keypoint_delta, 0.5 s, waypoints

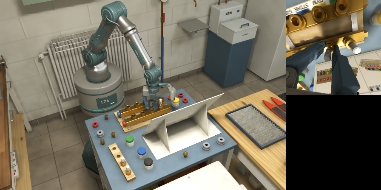R 17 1021 1150, 0 100 1, 99 0 -14, 26. Base. Camera 1973, -3 63 78, 100 5 0

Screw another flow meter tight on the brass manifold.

R490500492535499524461499469
